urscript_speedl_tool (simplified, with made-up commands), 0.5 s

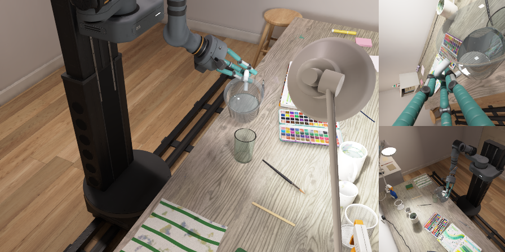R 202 693 1150, 81 57 14, -23 53 -82, 22. Base. Camera 1674, 0 62 78, 100 0 0

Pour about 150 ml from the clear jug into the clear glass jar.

speedl(in_tool([-0.054, -0.009, 0.067, 0.18, -0.07, 0.05]), a=5)
rq_move(254)
set_base([0.000, 0.000, 0.000])
